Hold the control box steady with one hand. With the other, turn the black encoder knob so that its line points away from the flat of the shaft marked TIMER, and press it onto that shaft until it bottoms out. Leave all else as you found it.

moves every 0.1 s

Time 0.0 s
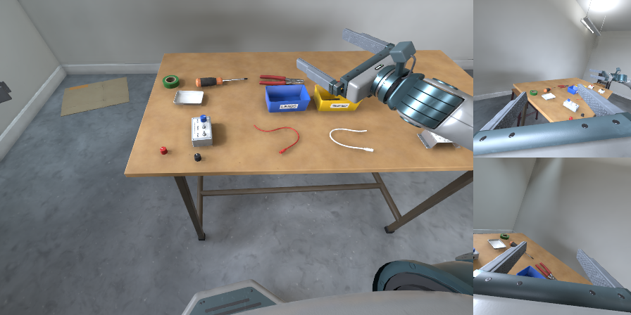C552 R550568389453507588584472547128e651579284 L379569349571507570568465435128e366624252

R500499499 L500499499
R500497499 L500497499
R500491499e499493501 L500491499e500492501
R500482499e500484501 L500482499e500483501
R500472499e500474501 L500472499e499474501
R501466498e500468502 L500466499e498469502
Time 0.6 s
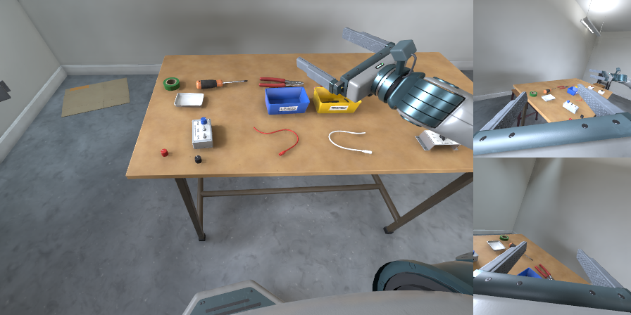C552 R550568389453507588584472547128e651577284 L379569349571507570568465435128e366622252

R501465498e500468502 L500465499e498468502
R500467499e500470501 L500467499e499469502
R500469499e499471501 L500469499e500470501
R500470499e499472501 L500470499e501471500
R500470499e499471501 L500470499e501471500
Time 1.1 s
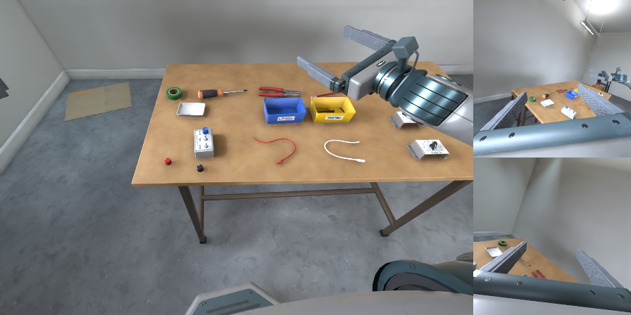C552 R550566389453507588584472547128e651578284 L379567349571507570568465435128e365623253

R500471499e499472500 L500471499e501471500
R500475499e499476499 L501475499e503473499
R500483499 L500483499e503481499
hold
hold
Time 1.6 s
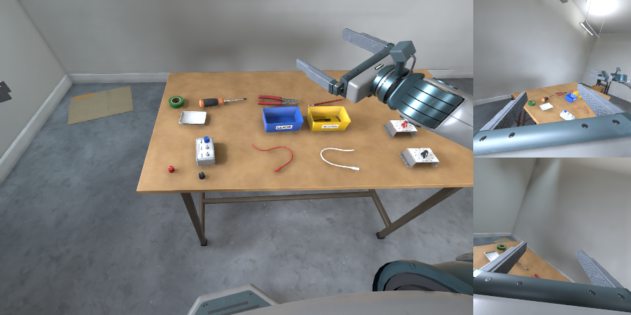C552 R549568389453507588584472547128e651579284 L379569349571507570568465435128e366624252

R501498499 L500498499
hold
hold
hold
R492510496497500500500 L512505499499501504491
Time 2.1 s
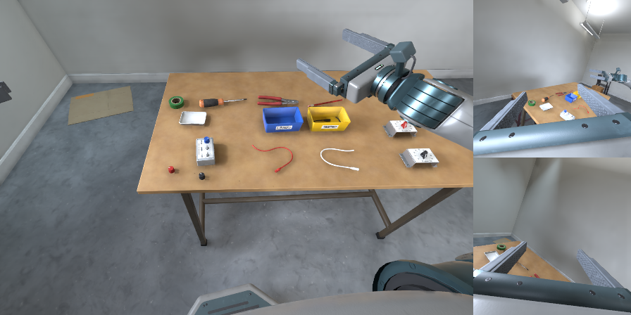C552 R550568389453507588584472547128e651579283 L379569349571507570568465435128e366624252

R482523493493501500500 L525513499499503509482
R470541489488501500500 L543524500497505515500
R461555485484502500500 L556533500496508520491e504503502
R454567482481502500500 L566539499496510523500e505502505
R451574479480502500500 L571543499495512525491e506502510
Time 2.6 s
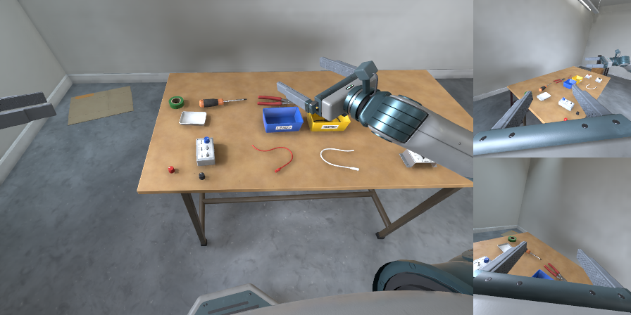C552 R537586385455522586585481549128e643591290 L397580349573526564569477431092e367625252

R451578476479503500500 L573546498495513525500
R453579474479503499500e447562517 L573547498495514525490
R455581473479504499500 L573548497495515525500
R459581473479504499500 L572548497495516525491
R464578476480505499500 L571549497495517524500e516497534
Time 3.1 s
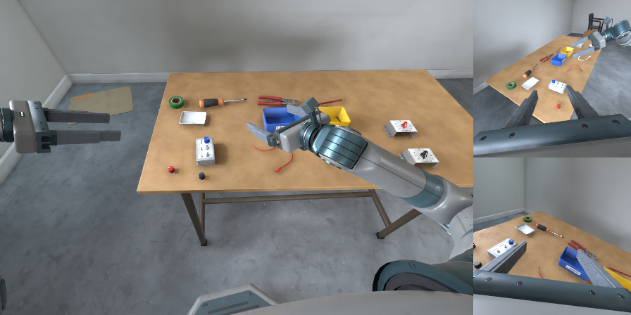C552 R520617376459545579587494549128e624615296 L425598349570553548560494420073e370624258

R471572480482504499500 L569551498494517523491e522498538
R479561487487503499500 L568552497494518523500e527499540
R486548493491502499500 L566553498494519522491e525494541
R492531497 L564555497493520522500e524493540
R496516498 L561557497493520520500e518486539
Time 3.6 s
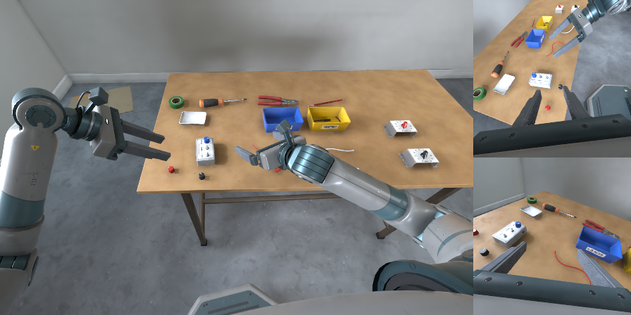C552 R513638372463557573589500546128e613626294 L451619349560576526539501408055e379623273

L552558497493519519500e518487536
L543555497494516516500
L531548498496511511500
L522539499
L512525500499503502500
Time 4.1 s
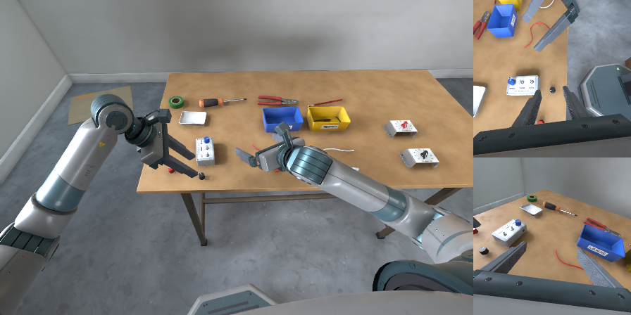C552 R512639372463557573589500546128e613626293 L465639348549587511522500402055e386621283

hold
hold
L500501499
hold
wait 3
R499498499
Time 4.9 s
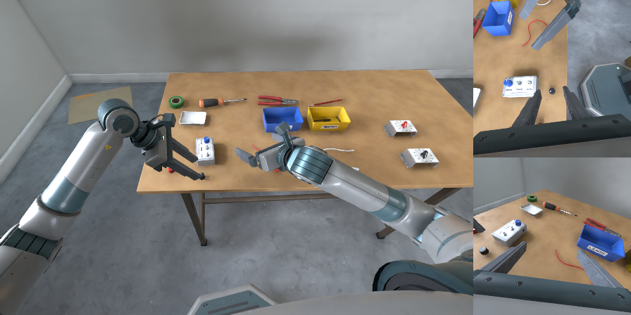C552 R512639372463557573589500546128e613626293 L466641348549587510521500402055e387622282

L499498498
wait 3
L500499499
hold
hold
L503505501500503500500
L506512502500507500491
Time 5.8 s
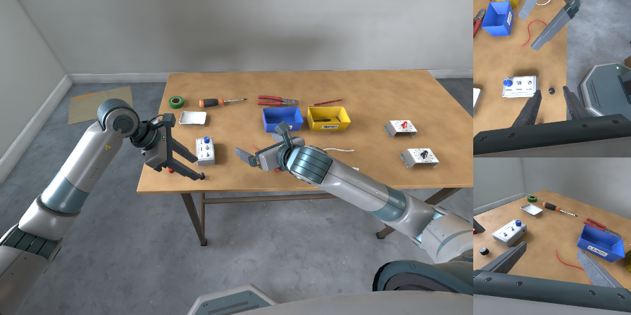C552 R512639372463557573589500546128e613626294 L466641348549587510520500402054e387622282

L509520502500511500500
R500499499 L510524502501514500493
L509525502501512500500
L507522501
L505517501
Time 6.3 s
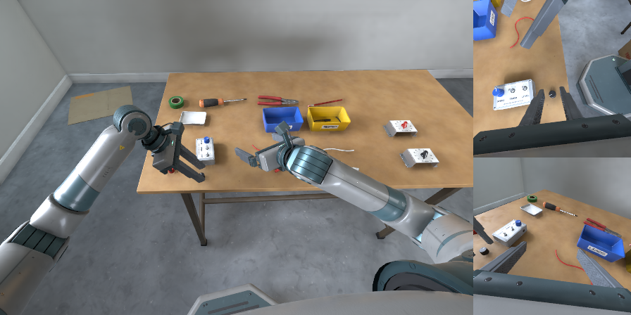C552 R512639372463557573589500546128e613626293 L470650349550587503506500400039e389623283

L503512500
L502507500
hold
hold
hold
hold
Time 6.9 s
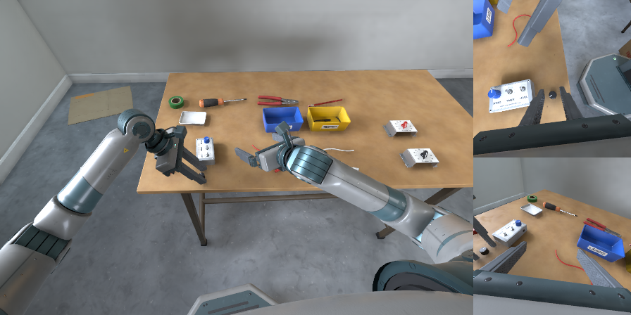C552 R512639372462557573589500546128e613626293 L471653349550587503506500400039e390624283

L500499499500500500461
hold
hold
hold
R495499496500501500493 L499494499500501500500
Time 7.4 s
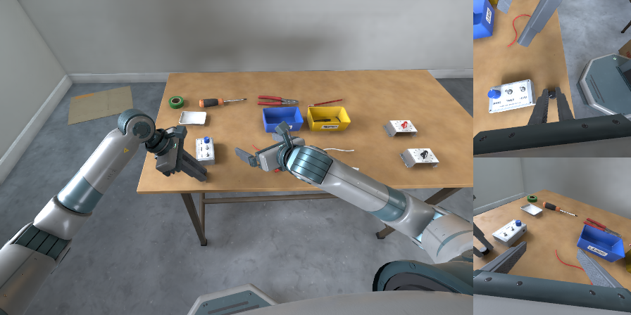C552 R512639372463557573589500546128e613626293 L471653349550587503506500400018e390624283

R487499491501504500500 L499486499500502500500
R474499484502507501493 L499476501500508501500e503488517
R462500478503511501500 L499467504501516503500e506477530
R452501474503514501493 L499461511501526504500e506459545
R445503473503516501500 L499458518501534505500e502437557
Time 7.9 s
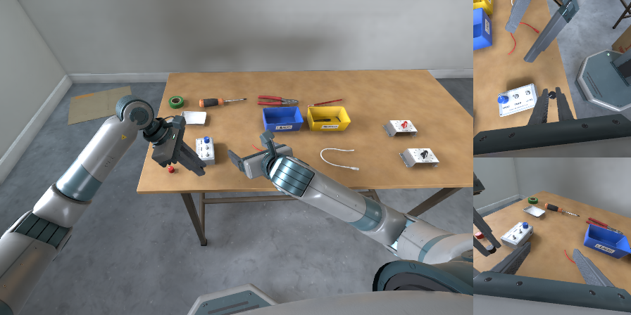C552 R503639366469556577593500538107e598637292 L470644351548588497492501400018e391618290

R441505475504517501493 L498461527500538504500e506425562
R438508478504517501500 L497467536500540502500e515421562
R440511486504516501493 L497475541499540500500e528424558
R446514496504513501500 L497484545499538499500e541430553
R454517506503510501493 L497492544499536498500e554441546
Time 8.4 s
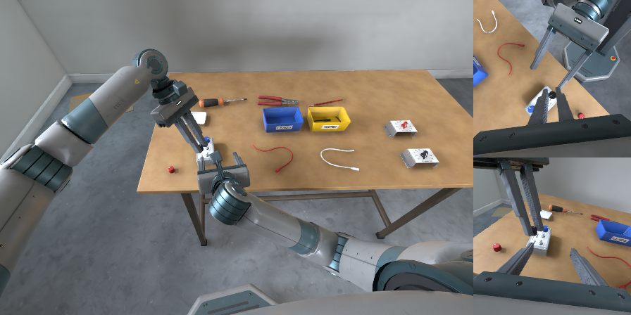C552 R483642360484552584598499518093e562649286 L470634362539589475448499415018e398590313

R467518515 L498500540499532498500
R477517519 L499505534499528497500
R487514518 L499510525500521498500
R493509513 L499511516500514499500
R497505507 L499509507500508500500
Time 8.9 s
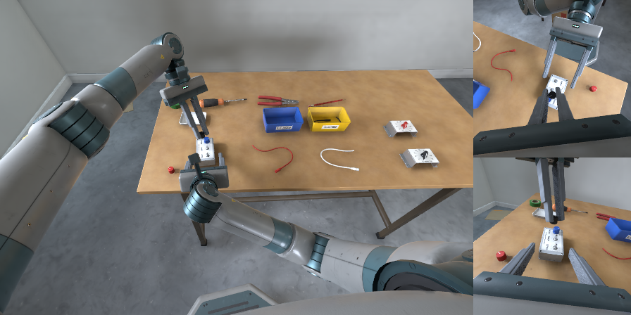C552 R471650365490550586599500511086e552649286 L469635377529586459418500442018e420576324

R499502503500500500497 L499505502
hold
R500499500501500500500
L500500499501500500500
hold
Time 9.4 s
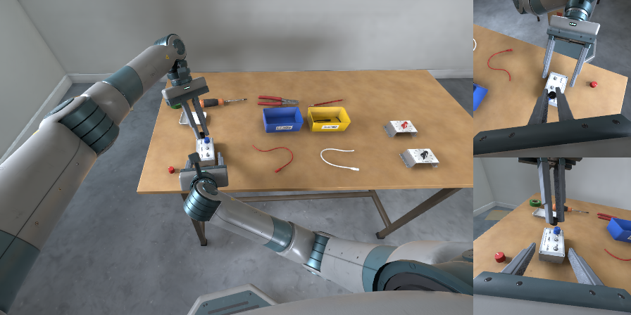C552 R471650367490550586599500511083e553649286 L469637378528586458416500445018e424575325

hold
L500499498
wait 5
L500499498
hold
hold
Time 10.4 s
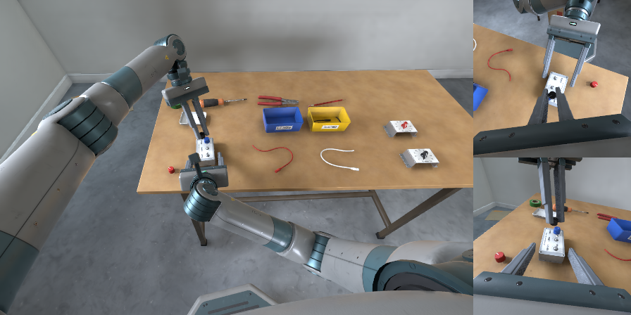C552 R471650367490550586599500512083e553649286 L469637378528587459417500445018e423575325

R500500500499499500460
R500501500499499500460
R500501500499499500460 L501499498
R500500500500500500460
R500500500500500500490
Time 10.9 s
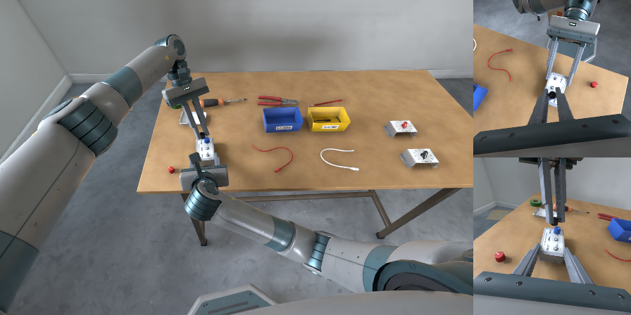C552 R471650367490550586599500512059e553649287 L469637378528587459417500445018e423575325

R500500500500500500490
R500500500500500500490
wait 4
L502500495
L505501491
L508503486
L509504484500499500500
L509506485
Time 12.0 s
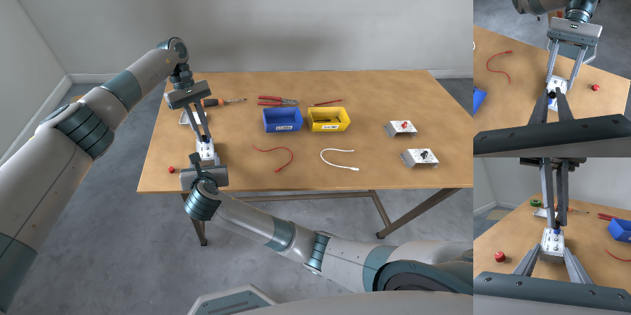C552 R471650367490550586599500512059e553649287 L471638375527587459417500445018e420578324

L507507488
L505507492
L503507496
L501506498
L500506499
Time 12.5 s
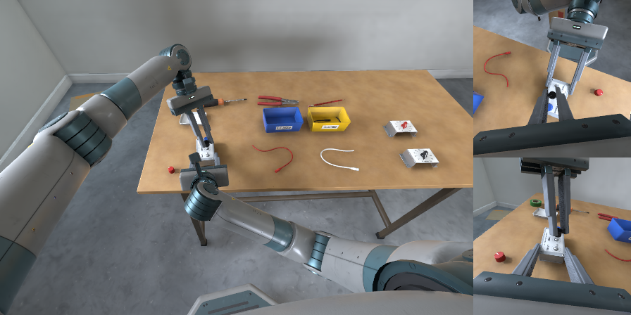C552 R471650367490550586599500512059e553649287 L473641372528587459417500444018e418581322

L500506499
L500506499
L500507498
L500506499
L500505499
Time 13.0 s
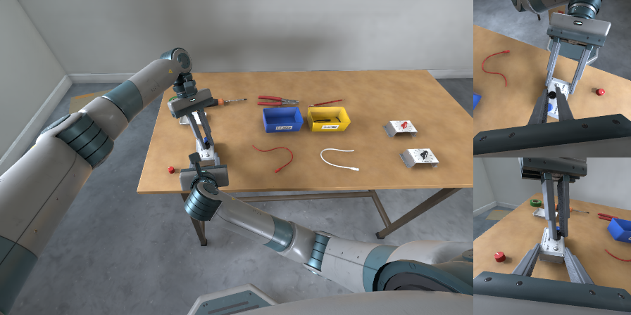C552 R471650367490550586599500512059e553649287 L473643372528587459417500444018e419582322

hold
hold
hold
L500504499
L500506499
L500508498
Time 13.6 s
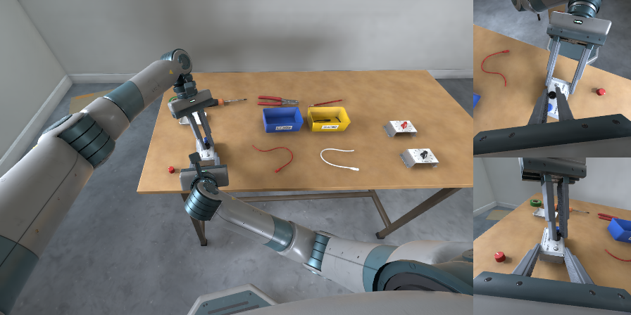C552 R471651367490550586599500512059e553649287 L473644372528586458417500444018e419582323

L500510498
L500511498
L500512498
hold
hold
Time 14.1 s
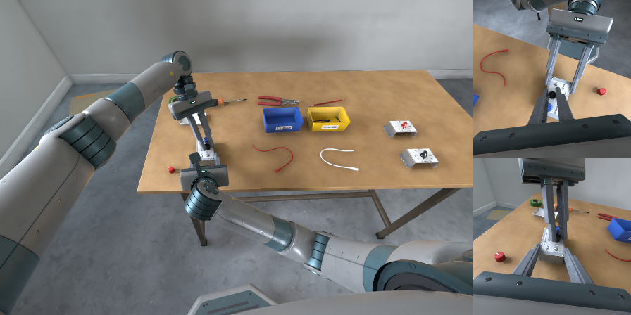C552 R471651367490550586599500512059e553649288 L473645373528586459417501444018e420583323

hold
L500505499
L500502499
L500499499
L500496498
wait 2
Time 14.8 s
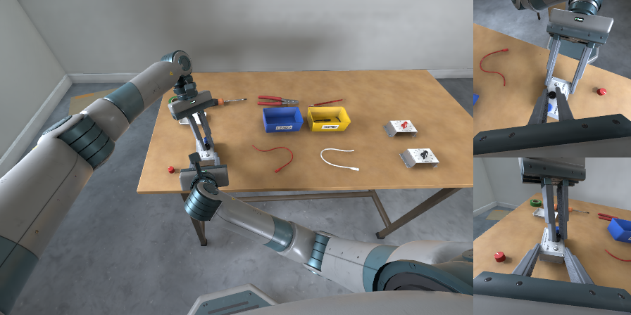C552 R471650367489550586599500512059e553649287 L473645372528587459417500444018e419583322

hold
hold
L500497499499500500511
R500501500499500500524
L500498499
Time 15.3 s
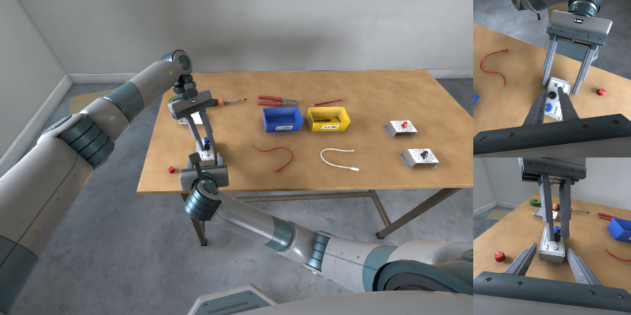C552 R471651367490550586599500512083e553649287 L473644372528587459417500444029e419583322

hold
R500499499
L500498499
L500493499
R500498498 L499485500500500500505
R501493495 L498473501
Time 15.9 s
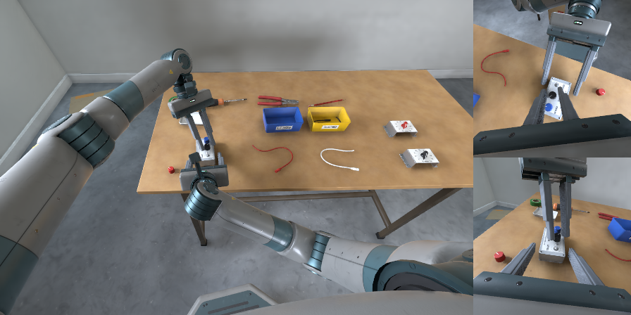C552 R471651367489550586599500512083e553649287 L473643372528586458417500444029e419582322

R501486490 L497462503500500500518e495476505
R502476483 L495454505e495466508
R503466476 L494450507500500500513e497459510
R504459471 L494453508e501462508
R504456468 L494460508
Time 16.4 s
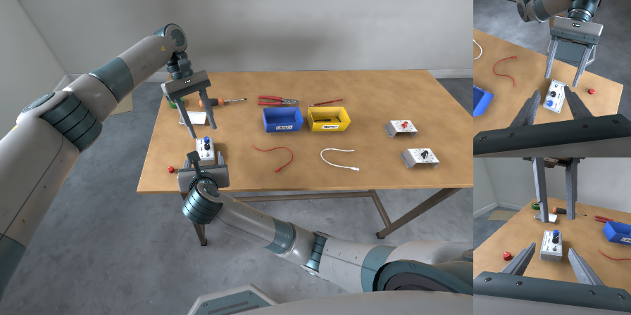C552 R471642361489550586599500513083e551649286 L471627374528587458417500444060e417570325

R504459470 L496473505
R503465475
R502476483
hold
hold
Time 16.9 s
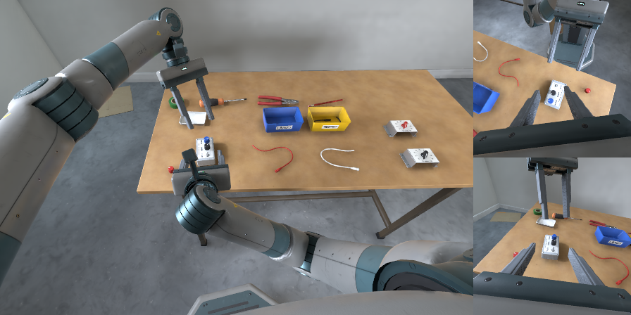C552 R472630352489550586599500513083e545649287 L470621376528586458417500444060e418565326

hold
hold
hold
hold
hold
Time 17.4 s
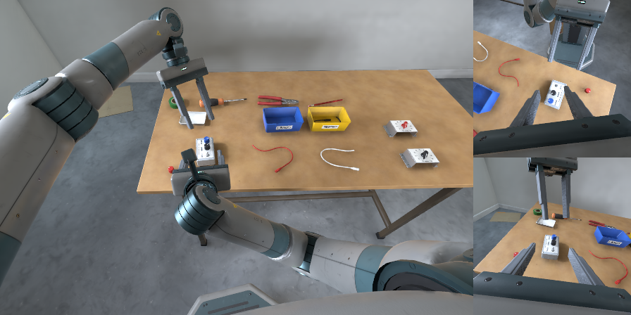C552 R472629352489550586599500512083e545649287 L470621376528586458417500444060e418565326

hold
hold
hold
hold
hold
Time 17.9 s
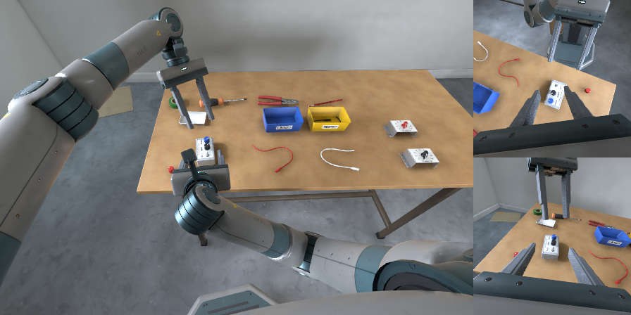C552 R472629352489550586599500512083e545649286 L470621376528586458417500444060e418565326

done
